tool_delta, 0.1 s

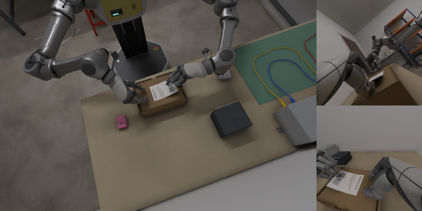R -123 670 312, 63 75 20, 28 2 -96, 16, tips 15 29 134, 16 74 136, 7 47 80, -11 43 71. L 0 663 355, -68 69 -26, 64 73 24, 12, tips 15 -30 134, 17 -70 135, 7 -47 80, -11 -44 71. Base. Camera 765, -8 93 36, 100 9 0

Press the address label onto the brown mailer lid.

R520499508500500501499t500500501i499500500m500500500r500500500 L501495498500500500513t498513501i500497500m500500500r500500500 B500500500
